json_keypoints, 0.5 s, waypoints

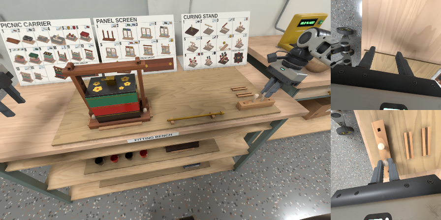R 487 -503 85, 0 21 -98, 100 0 0, 13. L 518 411 134, 0 0 -100, 100 0 0, 52. Base. Head -10 46. Camera 119 -14 447, 68 -12 -72, -17 -98 0
{"right": {"points": [487.0, -527.8, 202.6, 470.5, -502.8, 85.2, 503.7, -502.8, 85.2]}, "left": {"points": [518.4, 411.2, 253.5, 554.5, 410.6, 133.5, 482.4, 410.7, 133.5]}, "base": [0.0, 0.0, 0.000], "head": [-0.175, 0.803]}

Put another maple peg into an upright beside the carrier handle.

{"right": {"points": [487.2, -527.6, 236.1, 477.3, -502.7, 118.7, 497.3, -502.7, 118.7]}, "base": [-0.1, 0.1, 0.000], "head": [-0.176, 0.804]}
